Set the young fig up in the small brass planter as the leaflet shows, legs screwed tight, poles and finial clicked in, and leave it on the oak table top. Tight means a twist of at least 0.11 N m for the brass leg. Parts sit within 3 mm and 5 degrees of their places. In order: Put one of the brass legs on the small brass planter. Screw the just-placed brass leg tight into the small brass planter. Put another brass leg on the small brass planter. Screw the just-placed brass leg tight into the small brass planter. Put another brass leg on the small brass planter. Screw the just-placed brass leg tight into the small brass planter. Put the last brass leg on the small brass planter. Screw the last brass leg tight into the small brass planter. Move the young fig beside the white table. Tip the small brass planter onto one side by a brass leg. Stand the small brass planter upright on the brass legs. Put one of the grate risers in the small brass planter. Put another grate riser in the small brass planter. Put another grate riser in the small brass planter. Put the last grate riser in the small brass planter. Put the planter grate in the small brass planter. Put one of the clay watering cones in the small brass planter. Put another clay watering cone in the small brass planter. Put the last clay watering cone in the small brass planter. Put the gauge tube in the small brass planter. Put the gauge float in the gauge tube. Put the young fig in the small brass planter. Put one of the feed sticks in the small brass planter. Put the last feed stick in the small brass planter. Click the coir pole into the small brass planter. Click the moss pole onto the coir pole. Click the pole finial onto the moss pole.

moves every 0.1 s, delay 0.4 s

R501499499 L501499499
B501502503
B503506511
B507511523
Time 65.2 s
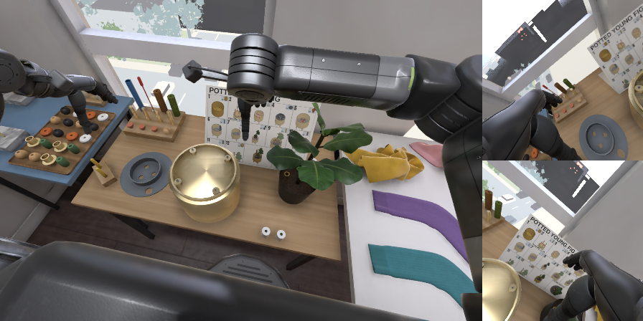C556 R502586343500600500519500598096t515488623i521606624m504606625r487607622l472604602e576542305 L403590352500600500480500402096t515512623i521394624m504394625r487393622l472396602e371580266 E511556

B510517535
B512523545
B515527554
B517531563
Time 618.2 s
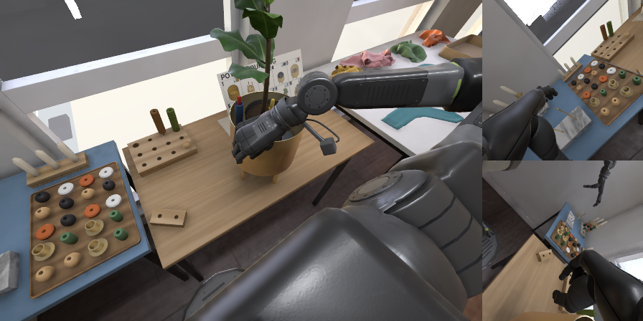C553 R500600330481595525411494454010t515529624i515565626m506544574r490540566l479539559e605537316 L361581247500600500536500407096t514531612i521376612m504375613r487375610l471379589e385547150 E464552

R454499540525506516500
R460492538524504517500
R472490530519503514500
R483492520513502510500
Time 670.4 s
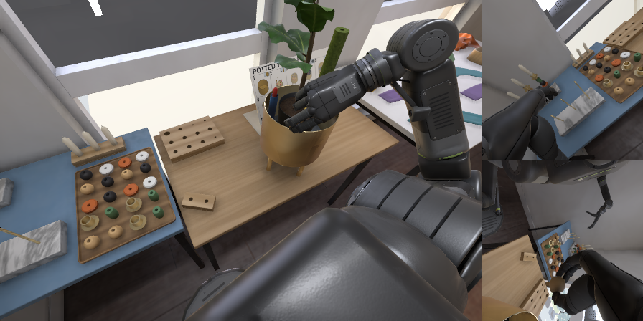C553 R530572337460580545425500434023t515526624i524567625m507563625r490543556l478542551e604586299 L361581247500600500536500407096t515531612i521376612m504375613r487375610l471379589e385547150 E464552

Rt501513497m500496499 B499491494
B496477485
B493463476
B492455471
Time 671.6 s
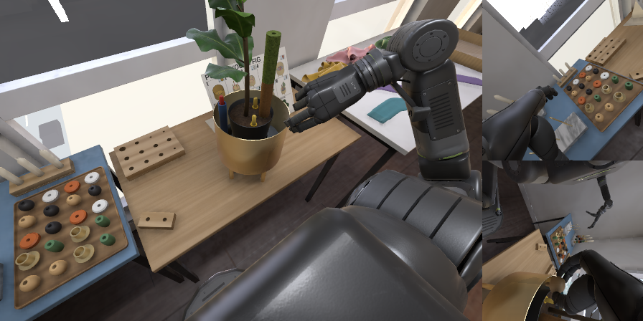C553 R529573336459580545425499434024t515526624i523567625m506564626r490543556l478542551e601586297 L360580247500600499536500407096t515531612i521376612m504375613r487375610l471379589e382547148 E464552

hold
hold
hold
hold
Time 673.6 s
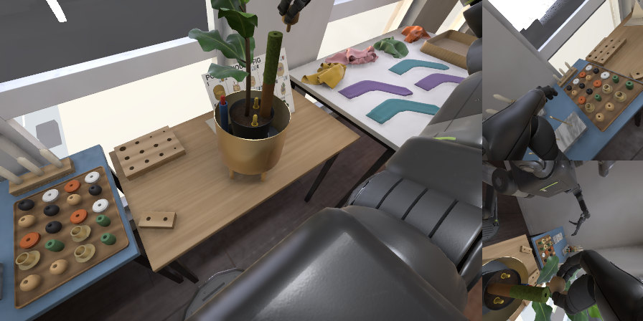C553 R518527366455585528441495419024t515526624i523567625m506564626r490543556l478542551e592521325 L361581247500600500536500407096t515531612i521376612m504375613r487375610l471379589e385547150 E464552

R500500500
hold
hold
hold
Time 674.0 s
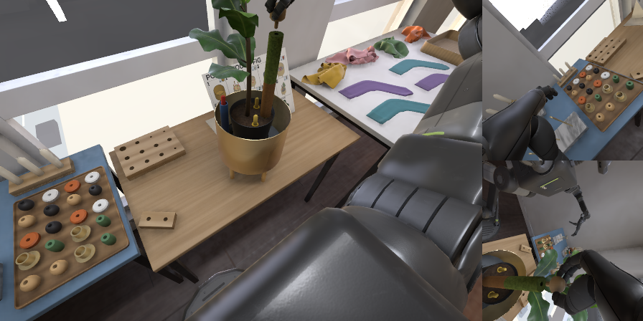C553 R516529369454585527443495418024t515526624i523567625m506564626r490543556l478542551e591521325 L361581247500600500536500407096t515531612i521376612m504375613r487375610l471379589e385547150 E464552

hold
R500499499
hold
hold
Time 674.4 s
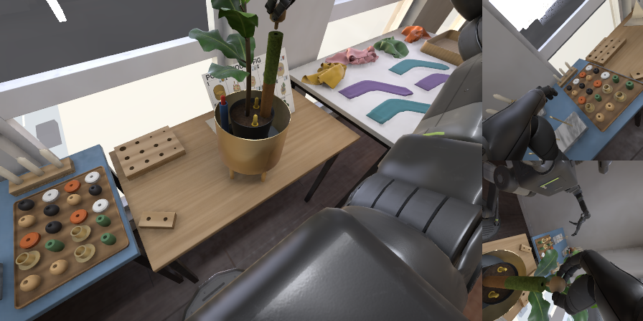C553 R516529369454585527443495418024t515526624i523567625m506564626r490543556l478542551e591521325 L361581247500600500536500407096t515531612i521376612m504375613r487375610l471379589e385547150 E464552

Rt500512497
hold
hold
R500501501
R500502501
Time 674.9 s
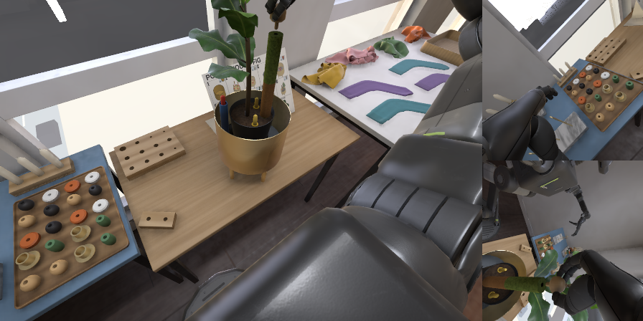C553 R516529369454585527443495418024t515526624i523567625m506564626r490543556l478542551e591521325 L361581247500600500536500407096t515531612i521376612m504375613r487375610l471379589e385547150 E464552

R500503501
R500504501
R500504501
R499504501
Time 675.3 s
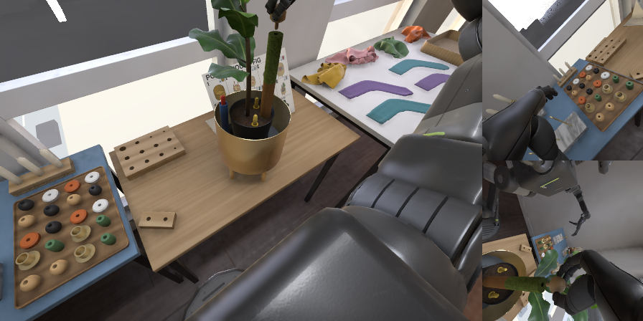C553 R516530369454585527443495418024t514526624i523567625m506564626r490543556l478542551e591522325 L361581247500600500536500407096t515531612i521376612m504375613r487375610l471379589e385547150 E464552

R499505501
R500505500
R500504500
R500504500
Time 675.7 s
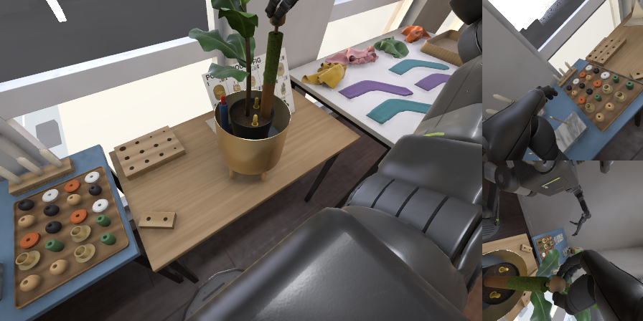C553 R516531369454585527443495418024t514526624i523567625m506564626r490543556l478542551e592522325 L361581247500600500536500407096t515531612i521376612m504375613r487375610l471379589e385547150 E464552

R499504501
hold
hold
R500499500
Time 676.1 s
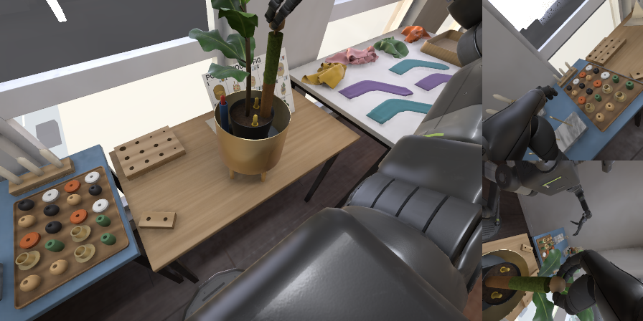C553 R516533369454585527443495418024t514526624i523567625m506564626r490543556l478542551e592524325 L361581247500600500536500407096t515531612i521376612m504375613r487375610l471379589e385547150 E464552

hold
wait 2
R499501500t502520494i499488496m500492497r500500501
R499503500t504529490i498483494m499487495
R500504501
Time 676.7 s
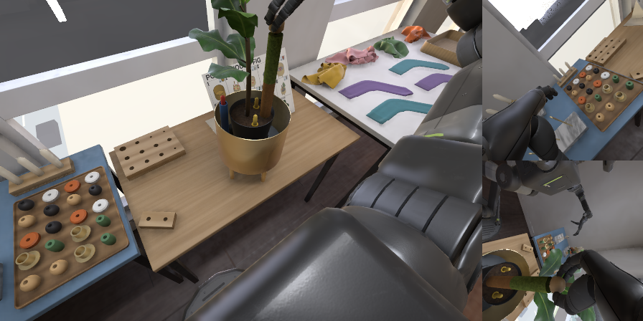C553 R516534369454585527443495418024t514526624i523567625m506564626r490543556l478542551e593524325 L361581247500600500536500407096t515531612i521376612m504375613r487375610l471379589e385547150 E464552

R500505501t504531489i497482494m499487495r500501499
R500505500
R499507500
R499508501
R499510502
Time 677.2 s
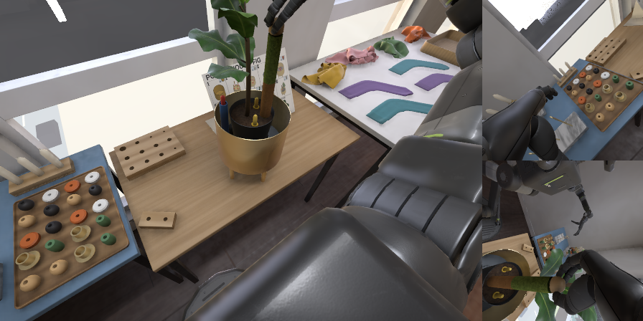C553 R516535369454585527443495418022t515527624i524566625m506563625r490543556l478542551e593525325 L361581247500600500536500407096t515531612i521376612m504375613r487375610l471379589e385547150 E464552

R499512503
R499500503
R499499503499500499500t505531488i498485495m500485493
hold
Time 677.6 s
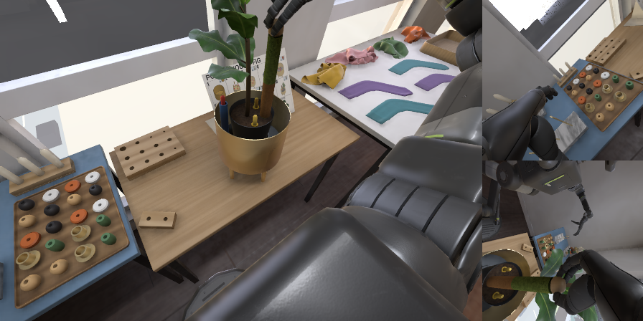C553 R516536369453584528443495418022t513527624i523566625m505563625r490543556l478542551e594526325 L361581247500600500536500407096t515531612i521376612m504375613r487375610l471379589e385547150 E464552

hold
hold
hold
R499500501
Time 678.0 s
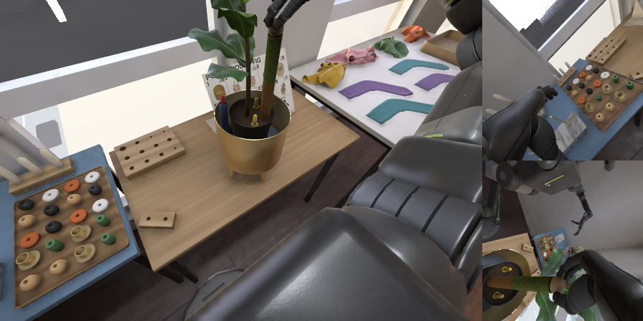C553 R516536369454584527443495418022t514527624i523566625m505562625r490543556l478542551e593525325 L361581247500600500536500407096t515531612i521376612m504375613r487375610l471379589e385547150 E464552

R499499501
R499498501
hold
hold
R500498500
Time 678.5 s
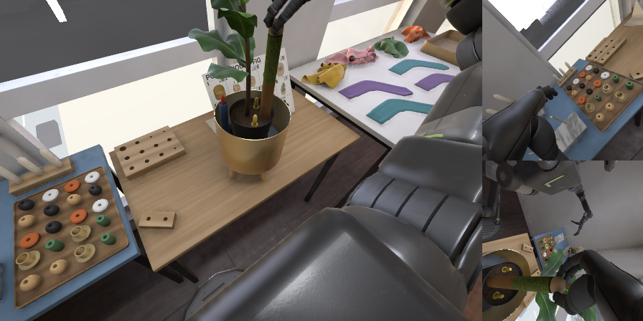C553 R516536369454584527443495418022t514527624i523566625m505562625r490543556l478542551e593525325 L361581247500600500536500407096t515531612i521376612m504375613r487375610l471379589e385547150 E464552

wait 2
R499499500t502523492i499487496m501489495
Rt500508498i500496499m500496499
Rt500499500i500501500m500501500
Rt500499500i499502500
Rt500499500i499502500m500502500
R500499500t500499500i499502500m500502500
R502492499t500495500i500505500m500507500r500499501l500499501
